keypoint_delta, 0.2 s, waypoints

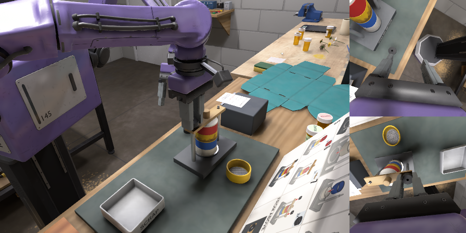R 22 303 457, 0 100 0, -66 0 -75, 26. L -27 363 649, -16 91 -38, -92 0 38, 75. Base. Camera 457, -3 54 84, 100 6 0

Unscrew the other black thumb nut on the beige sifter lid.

R501499500473500504528500497 L500500500 B500500500
